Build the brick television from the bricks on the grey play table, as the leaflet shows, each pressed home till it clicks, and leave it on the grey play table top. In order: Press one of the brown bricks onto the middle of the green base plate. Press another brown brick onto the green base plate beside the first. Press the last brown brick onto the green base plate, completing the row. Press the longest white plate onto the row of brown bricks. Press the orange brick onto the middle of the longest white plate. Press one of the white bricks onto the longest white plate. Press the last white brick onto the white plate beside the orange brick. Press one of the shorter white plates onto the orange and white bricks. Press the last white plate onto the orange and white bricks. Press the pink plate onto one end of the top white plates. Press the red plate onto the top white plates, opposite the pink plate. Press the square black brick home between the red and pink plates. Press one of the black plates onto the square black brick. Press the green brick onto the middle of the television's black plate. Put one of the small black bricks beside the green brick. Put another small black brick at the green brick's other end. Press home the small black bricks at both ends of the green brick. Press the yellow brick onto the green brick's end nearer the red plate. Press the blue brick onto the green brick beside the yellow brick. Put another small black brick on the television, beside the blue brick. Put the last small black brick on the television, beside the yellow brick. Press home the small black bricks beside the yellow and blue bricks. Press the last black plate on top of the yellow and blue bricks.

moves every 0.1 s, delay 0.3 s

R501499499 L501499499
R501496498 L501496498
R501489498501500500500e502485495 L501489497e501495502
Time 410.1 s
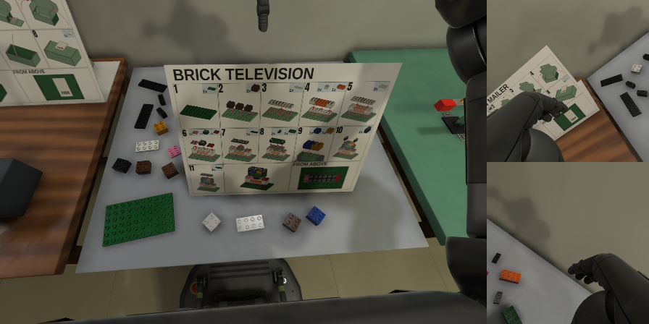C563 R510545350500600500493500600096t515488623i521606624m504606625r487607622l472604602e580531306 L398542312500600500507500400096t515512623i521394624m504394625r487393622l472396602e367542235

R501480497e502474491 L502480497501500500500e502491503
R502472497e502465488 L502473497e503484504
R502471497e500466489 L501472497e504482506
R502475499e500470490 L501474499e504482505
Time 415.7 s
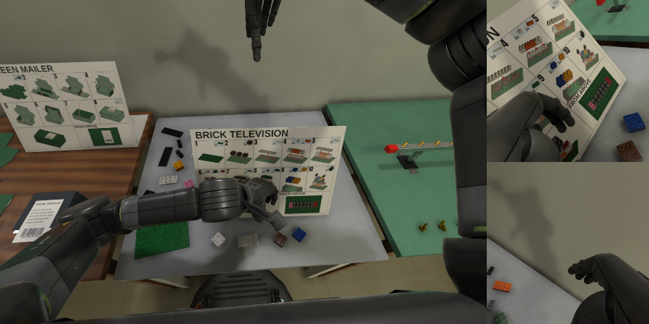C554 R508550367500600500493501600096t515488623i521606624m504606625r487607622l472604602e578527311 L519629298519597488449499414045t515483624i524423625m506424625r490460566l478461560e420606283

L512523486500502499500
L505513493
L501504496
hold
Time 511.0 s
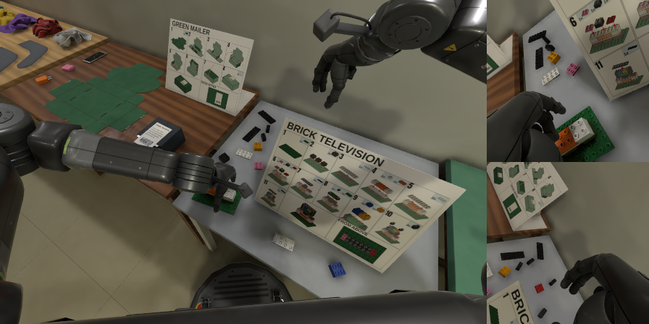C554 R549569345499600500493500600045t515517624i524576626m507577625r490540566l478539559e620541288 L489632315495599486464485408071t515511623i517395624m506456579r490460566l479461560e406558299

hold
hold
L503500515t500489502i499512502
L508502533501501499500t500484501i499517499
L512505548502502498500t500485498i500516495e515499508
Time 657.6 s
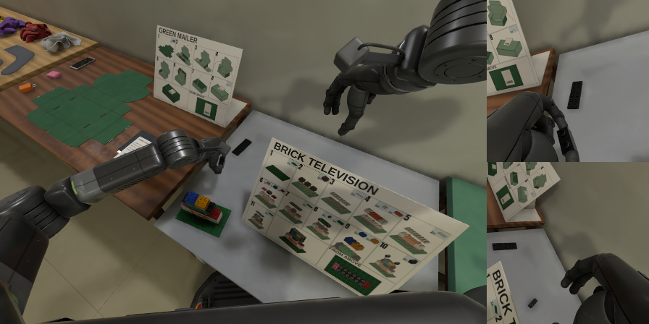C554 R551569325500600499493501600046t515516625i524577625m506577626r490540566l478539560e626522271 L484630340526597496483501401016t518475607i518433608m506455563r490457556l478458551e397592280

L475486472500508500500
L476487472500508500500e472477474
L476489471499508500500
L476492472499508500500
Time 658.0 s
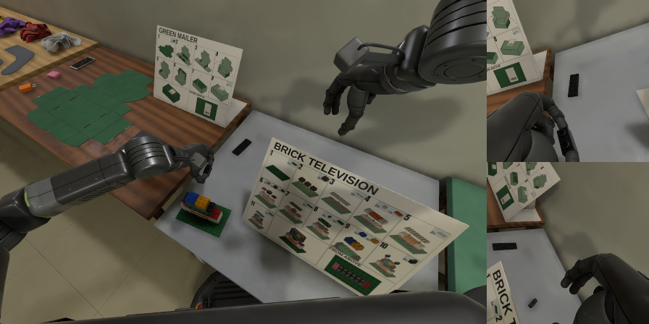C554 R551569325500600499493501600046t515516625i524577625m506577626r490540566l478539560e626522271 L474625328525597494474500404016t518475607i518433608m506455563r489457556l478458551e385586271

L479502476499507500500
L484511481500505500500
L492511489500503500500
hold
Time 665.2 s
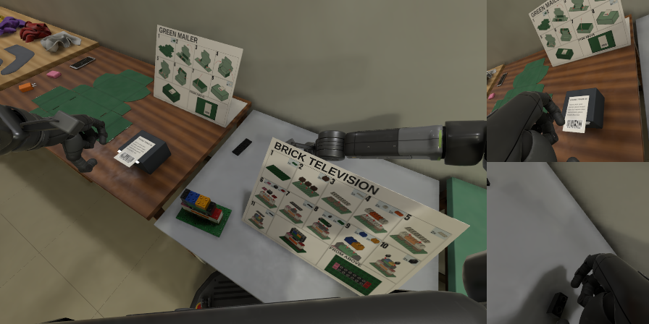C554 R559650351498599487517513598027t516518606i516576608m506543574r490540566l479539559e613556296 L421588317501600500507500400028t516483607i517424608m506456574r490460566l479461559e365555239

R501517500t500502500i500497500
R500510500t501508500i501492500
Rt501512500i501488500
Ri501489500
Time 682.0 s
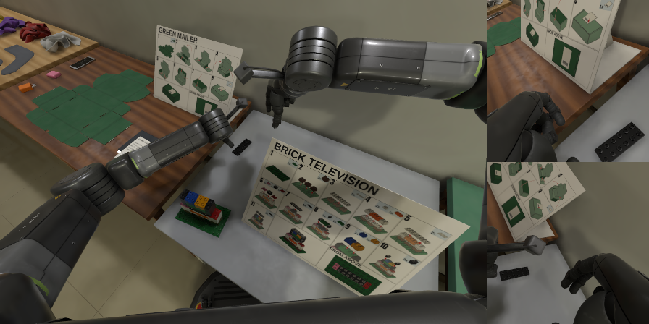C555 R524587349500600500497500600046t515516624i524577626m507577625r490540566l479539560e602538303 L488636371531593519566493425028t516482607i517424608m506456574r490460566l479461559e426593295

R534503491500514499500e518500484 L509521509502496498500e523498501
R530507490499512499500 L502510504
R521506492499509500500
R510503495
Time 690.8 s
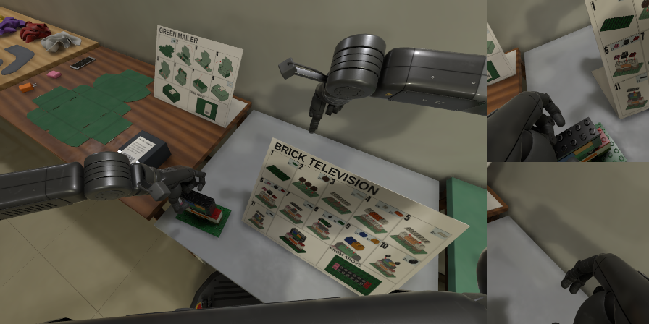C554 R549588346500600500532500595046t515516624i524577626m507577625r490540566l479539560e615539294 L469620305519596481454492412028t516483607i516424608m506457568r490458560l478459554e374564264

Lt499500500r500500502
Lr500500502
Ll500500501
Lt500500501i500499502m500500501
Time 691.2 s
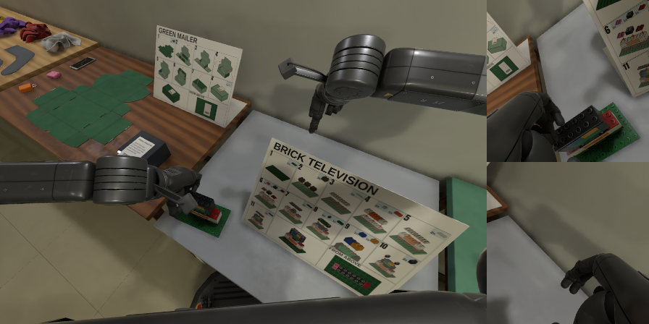C554 R548589346500600499532501595046t515516624i524577626m507577625r490540566l479539560e615539293 L466618302495599486462485409028t517483607i516424607m506456574r490460564l478460558e380561276

Lt502504508i500493510m499499512
Lt503513515i503482516m499491532
Lt499523515i503475513m499462546
Lt498523507i505481505m501441535
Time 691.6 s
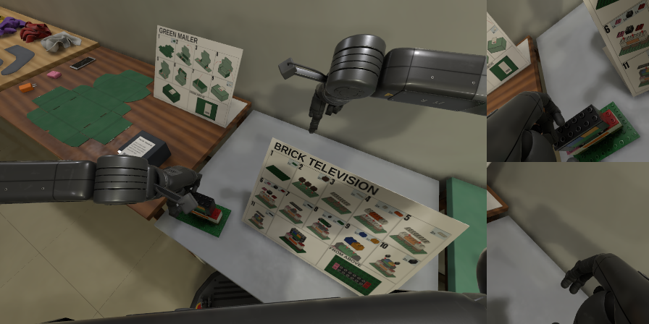C554 R549589346500600500532501595046t515516624i524577626m507577625r490540566l479539560e615539293 L467618302495599486462485409029t516483607i516423609m506457575r490460566l478461559e381561277

Lt498514501i503492500m501450516
Li504498500m501473502
Lt499503499
Lt499502500
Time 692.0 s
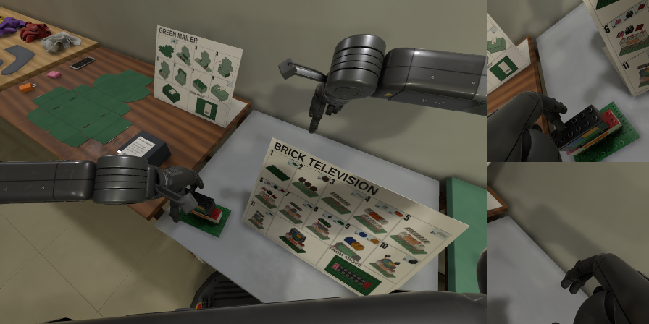C554 R549589346500600500532501595046t515516624i524577626m507577625r490540566l479539560e615539293 L467618302495599486462485409091t516508624i520396625m505409626r490460566l478461559e381561277

hold
Lt500491502i500507502m500503500
Lt500484502i500513502m500509500
Lt500485501i500514501m500511500
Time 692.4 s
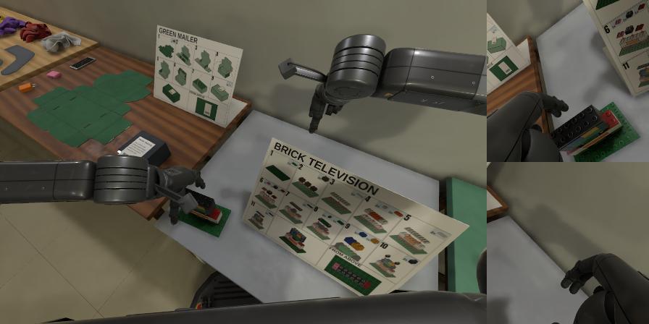C554 R549589346500600500532501595046t515516624i524577626m507577625r490540566l479539560e615539293 L467618302495599486462485409096t515512623i523394624m506394626r490460566l478461559e381561277

Lt500490500i500510500m500511500
Lt500491499i501508499m500511499
Lt500488500i501509500m500512500
Lt500494500i500510500m500512500
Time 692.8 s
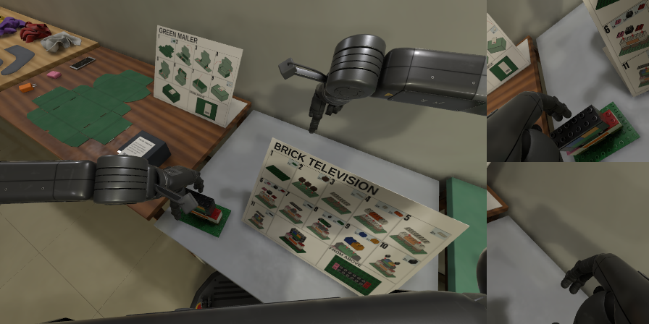C554 R549589346500600500532501595046t515516624i524577626m507577625r490540566l479539560e615539293 L467618302495599486462485409076t515496625i523409626m506404626r490460566l478461559e381561277

Lt500496500i500505500m500510500
Lt500497500i500505500m500505500
Lm500503500
Lt500499500
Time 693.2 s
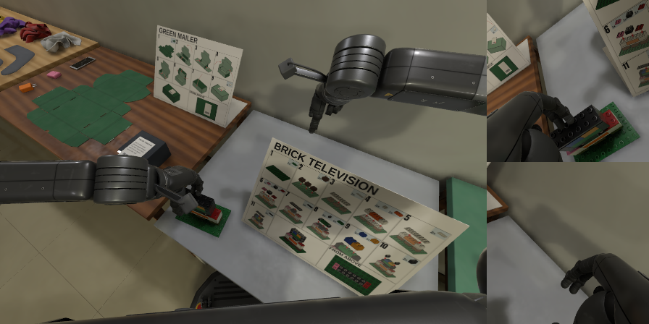C554 R549589346500600500532501595046t515516624i524577626m507577625r490540566l479539560e615539293 L467618302495599486462485409052t515486625i524420626m506419625r490460566l478461559e381561277

Lt500493499i499505499m500505499r500499499l501500499
Lt500499500i500501500m500501500r500499500l501500500
L500502499i500499500m500499500
L500504499
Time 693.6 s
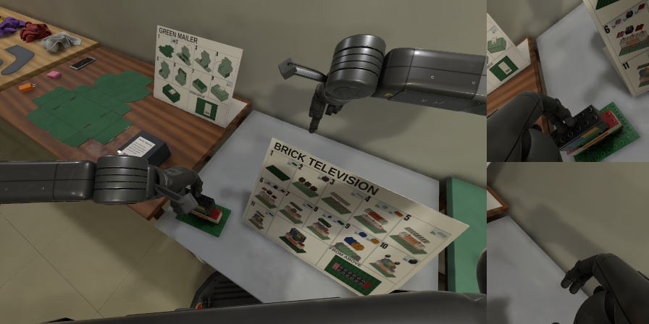C554 R549589346500600500532501595046t515516624i524577626m507577625r490540566l479539560e615539293 L467618302495599486462485409045t515484624i524424626m506423625r490460566l478461559e381561277

L500505499
L500505500
L500505500
L500505499
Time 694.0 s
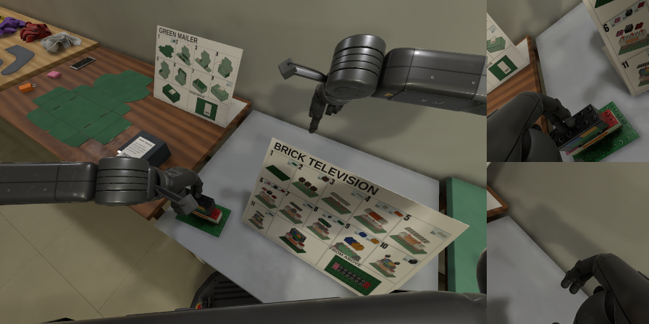C554 R549589346500600500532501595046t515516624i524577626m507577625r490540566l479539560e615539293 L467619302495599486462485409044t515482624i524424626m506424625r490459566l479461559e381561277

L499507499
L498509498500500501500
L497512498499500501500
L497515497
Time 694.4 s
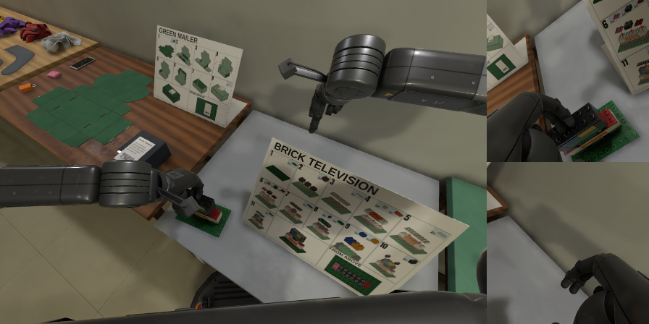C554 R549589346500600500532501595046t515516624i524577626m507577625r490540566l479539560e615539293 L467621302495599486462485409044t515482624i524424625m506424625r490459566l479461559e381563277

L496518496496499502500i500497500m500498502
L495520496i500496501m501497503
L495519496i501494501m501496504
L495515495
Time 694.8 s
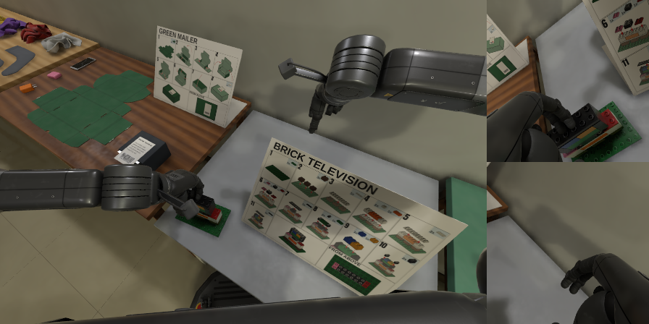C554 R548589346500600500532500595046t515516624i524577626m507577625r490540566l479539560e615540294 L466623303495599488461487409041t515482624i523427625m506426623r490459566l479461559e380564276

L497503496495500501500i500491502m500493505
L499491497496500500500i500491502m500493505
L500488499i500492501m500494504
L501489500i500497500
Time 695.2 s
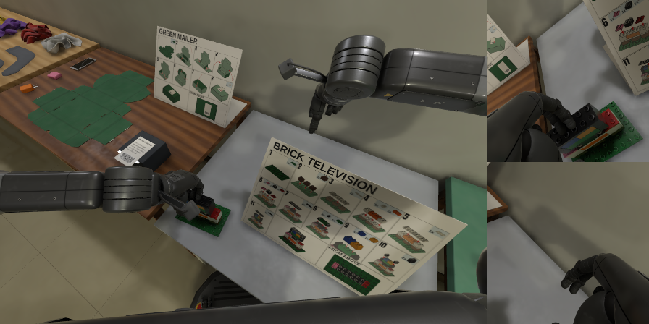C554 R548589346500600500532500595046t515516624i524577626m507577625r490540566l479539560e614540294 L466623303494599489462488408041t515483625i524427625m507426623r490459566l479461559e380565276

Li500503500m500502499
Li500505500m500504498
L500499499500500500500m500503498
Li500502499
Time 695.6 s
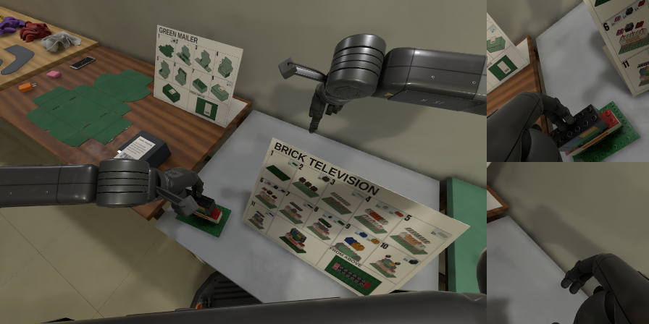C554 R549588346500600499532501595046t515516624i524577626m507577625r490540566l479539560e615539293 L467619302495599486462485409049t515483624i524419626m506420628r490459566l479461559e381563276

hold
L499490504e500490502
L498476512
L494471528
L487477545
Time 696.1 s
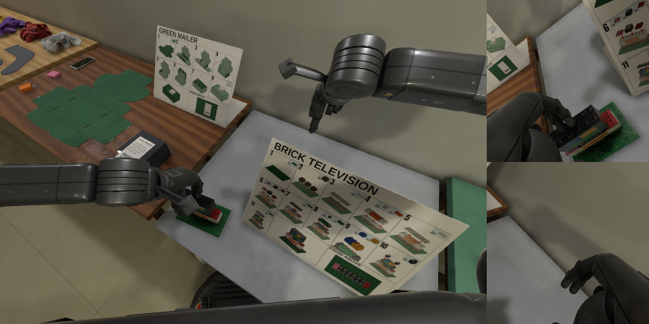C554 R549589346500600500532501595046t515516624i524577626m507577625r490540566l479539560e615539293 L467619302495599486462485409045t515483624i524424625m506423626r490459566l479461559e381562276

L471484540
L453487517
L444490493
L444493481
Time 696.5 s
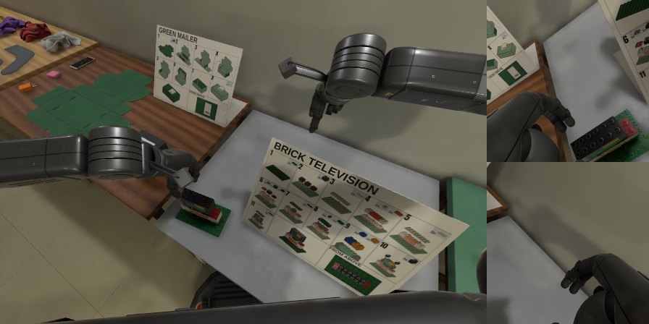C554 R548588346500600500532500595046t515516624i524577626m507577625r490540566l479539560e615539294 L464610312494599486462485409045t515483625i524424625m506423626r490459566l479461559e380556277

L452498482
L462502491
L476503499
hold
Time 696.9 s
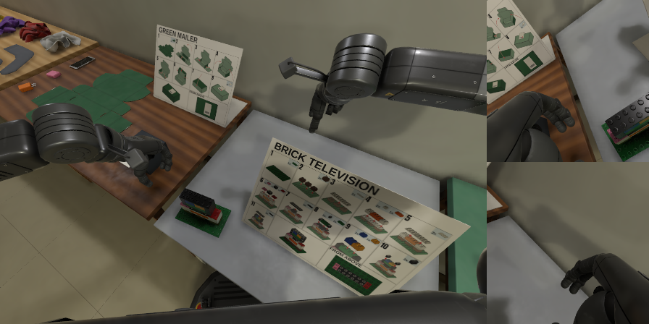C554 R549588345500600500532501595046t515516624i524577626m507577625r490540566l479539560e615539293 L445606314495599486462485409045t515483624i524424625m506423626r490459566l479461559e370553257

hold
L501499500
hold
hold
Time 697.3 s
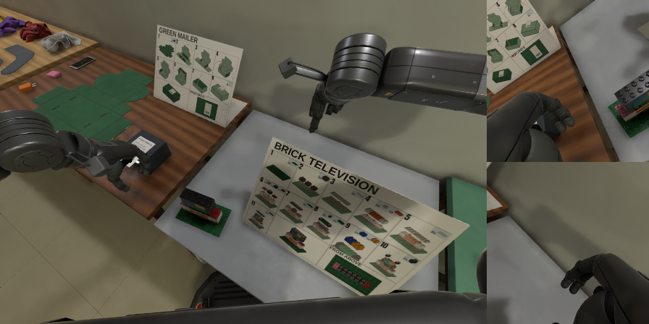C554 R549588346500600500532500595046t515516624i524577626m507577625r490540566l479539560e615539294 L433607312495599486462485409045t515483624i524424625m506423626r490459566l479461559e366553246

hold
hold
hold
hold
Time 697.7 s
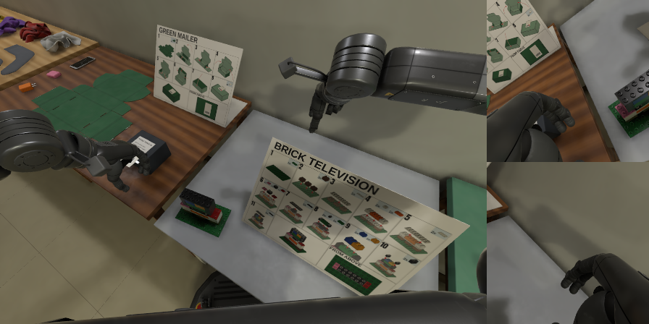C554 R549588346500600500532500595046t515516624i524577626m507577625r490540566l479539560e615539293 L433607312495599486462485409045t515483624i524424625m506423626r490459566l479461559e366553246

hold
hold
hold
hold
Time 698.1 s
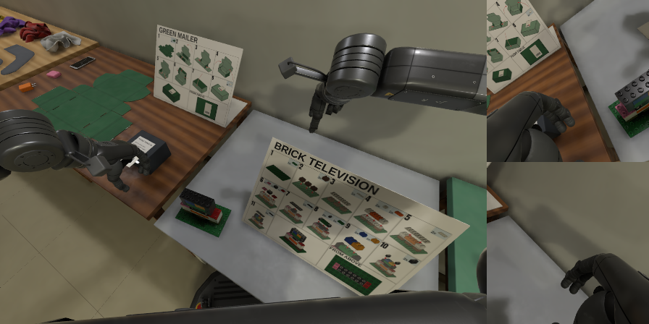C554 R549588346500600500532500595046t515516624i524577626m507577625r490540566l479539560e615539293 L433607312495599486462485409045t515483624i524424625m506423626r490459566l479461559e366553246

done
